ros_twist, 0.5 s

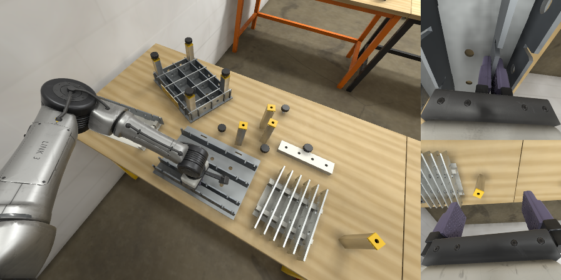R 480 -450 310, 0 0 -100, 0 -100 0, 94. L 393 153 44, 0 0 -100, -99 11 0, 5. Base. Head 23 60. Camera 221 26 705, 46 19 -87, 39 -92 0

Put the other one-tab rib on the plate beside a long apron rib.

right_twist: {linear: {x: 0.000, y: 0.000, z: 0.000}, angular: {x: 0.00, y: 0.00, z: 0.00}}
right_gripper: {position: 0.094}
left_twist: {linear: {x: -0.001, y: 0.000, z: -0.010}, angular: {x: 0.01, y: 0.01, z: 0.00}}
left_gripper: {position: 0.018}
cmd_vel: {linear: {x: 0.000, y: 0.000}, angular: {z: 0.000}}
head: {pan: 0.00, tilt: 0.00}
